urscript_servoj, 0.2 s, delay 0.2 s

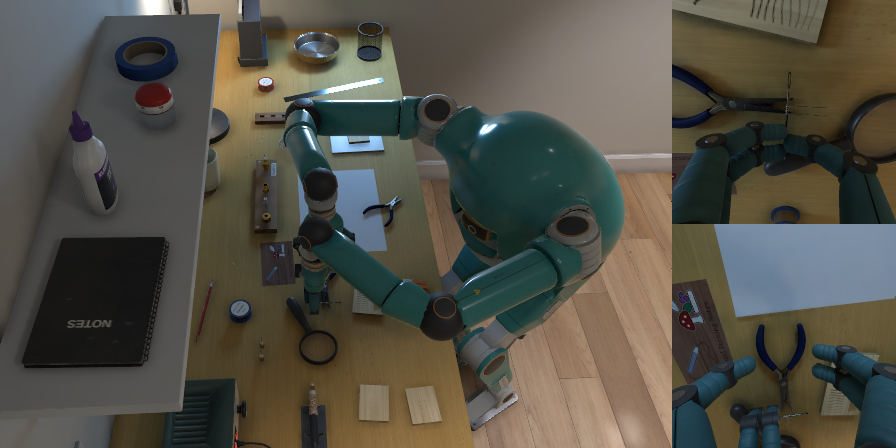R joints 106 63 -57 113 -86 100 104, 476 -134 46, -4 3 -100, -87 49 5, 57, tips 0 -38 136, 12 36 137, -12 37 137. L joints 116 28 -63 76 -101 98 134, 559 -49 17, 3 -2 -100, 46 89 0, 0, tips 0 8 129, 12 -5 131, -12 -5 130. Torso joints 277. Base. Camera 1008 780 1294, -36 -58 -73, -86 51 1
servoj([1.8577, 1.0951, -0.9875, 1.9650, -1.4938, 1.7375, 1.8160]) # right
rq_move(140) # right
set_thumb([0.000, -0.038, 0.136]) # right
set_index([0.012, 0.036, 0.137]) # right
set_middle([-0.012, 0.037, 0.137]) # right
servoj([2.0174, 0.4953, -1.0950, 1.3302, -1.7566, 1.7052, 2.3321]) # left
rq_move(255) # left
set_thumb([0.000, 0.008, 0.129]) # left
set_index([0.012, -0.005, 0.131]) # left
set_middle([-0.012, -0.005, 0.130]) # left
set_torso([0.277])
set_base([0.000, 0.000, 0.0000])

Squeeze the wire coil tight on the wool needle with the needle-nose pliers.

servoj([1.8583, 1.0932, -0.9877, 1.9645, -1.4943, 1.7374, 1.8172]) # right
rq_move(133) # right
set_thumb([0.000, -0.041, 0.139]) # right
set_index([0.012, 0.039, 0.139]) # right
set_middle([-0.012, 0.039, 0.139]) # right
servoj([2.0167, 0.4918, -1.0954, 1.3258, -1.7558, 1.7024, 2.3249]) # left
set_thumb([0.000, 0.005, 0.128]) # left
set_index([0.012, -0.003, 0.129]) # left
set_middle([-0.012, -0.002, 0.129]) # left
